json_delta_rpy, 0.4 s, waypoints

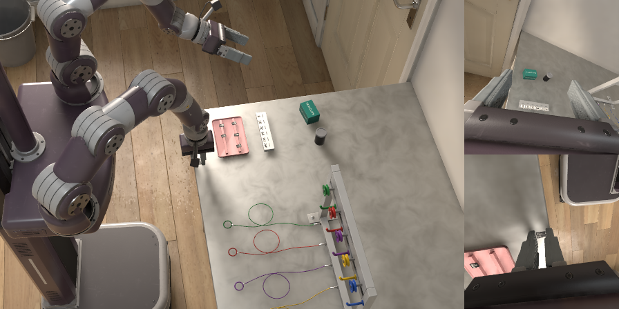R 367 106 12, 1 0 -100, -100 -9 -1, 16. L 517 301 279, 88 -14 -44, 0 -95 31, 94. Camera 382 -916 1695, 4 52 -85, 100 -7 1

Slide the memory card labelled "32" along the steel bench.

{"right": {"position": {"x": -13.1, "y": -0.6, "z": -1.9}, "rotation": {"roll": -0.1, "pitch": 0.2, "yaw": 0.2}}, "left": {"position": {"x": -0.2, "y": 0.2, "z": 0.0}, "rotation": {"roll": 0.1, "pitch": -0.1, "yaw": 0.0}}}
